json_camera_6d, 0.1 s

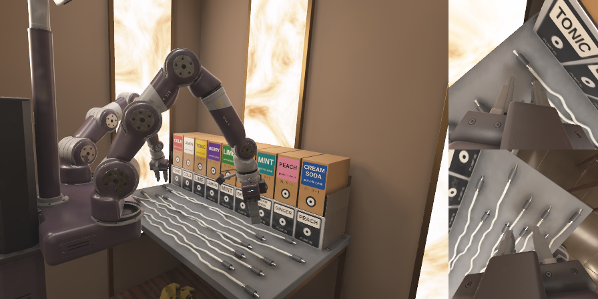R 96 206 810, 18 95 25, -5 26 -96, 34. L -347 164 1464, 3 84 54, 99 5 -12, 34. Base. Camera 488, 5 -99 -16
{"right": {"position": [0.096, 0.206, 0.810], "rotation": [0.982, -0.159, -0.097, -0.053, 0.263, -0.963], "gripper": 0.034}, "left": {"position": [-0.347, 0.164, 1.464], "rotation": [0.125, -0.539, 0.833, 0.992, 0.046, -0.119], "gripper": 0.034}, "base": [0.000, 0.000, 0.000]}

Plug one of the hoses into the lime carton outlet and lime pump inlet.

{"right": {"position": [0.118, 0.213, 0.831], "rotation": [0.949, -0.181, -0.258, -0.203, 0.276, -0.939], "gripper": 0.034}, "left": {"position": [-0.337, 0.166, 1.460], "rotation": [-0.035, -0.557, 0.830, 0.998, 0.016, 0.054], "gripper": 0.034}, "base": [0.000, 0.000, 0.000]}
